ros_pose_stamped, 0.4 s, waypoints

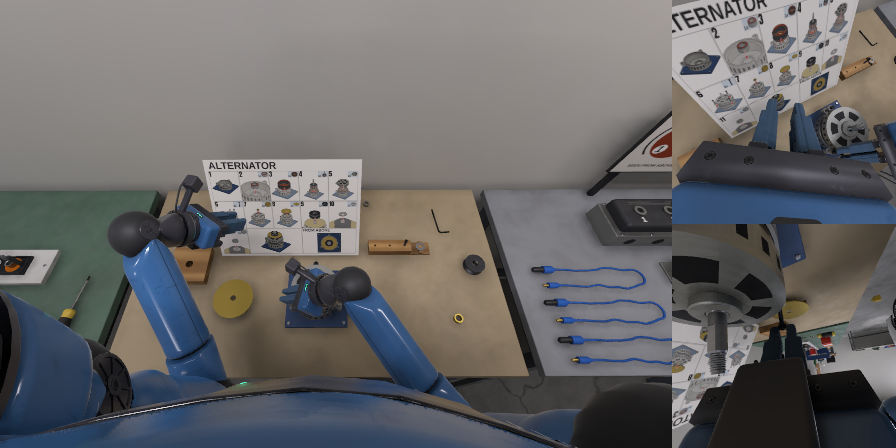R 337 141 128, 11 67 -73, -99 16 0, 9. L 457 264 266, 60 -38 -71, -53 -85 0, 20. Base. Camera 99 5 848, 53 4 -84, 8 -100 0
right_pose: {position: {x: 0.3371, y: 0.1413, z: 0.1282}, orientation: {x: -0.603, y: 0.709, z: 0.237, w: 0.278}}
right_gripper: {position: 0.0087}
left_pose: {position: {x: 0.4572, y: 0.2637, z: 0.2662}, orientation: {x: 0.888, y: -0.254, z: 0.367, w: 0.107}}
left_gripper: {position: 0.0201}
base: {forward: 0.0000, left: 0.0000, turn_left: 0.000}

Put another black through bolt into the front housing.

right_pose: {position: {x: 0.3373, y: 0.1408, z: 0.1186}, orientation: {x: -0.603, y: 0.709, z: 0.237, w: 0.278}}
right_gripper: {position: 0.0197}
left_pose: {position: {x: 0.4573, y: 0.2638, z: 0.2661}, orientation: {x: 0.888, y: -0.254, z: 0.367, w: 0.107}}
base: {forward: 0.0001, left: 0.0000, turn_left: 0.000}
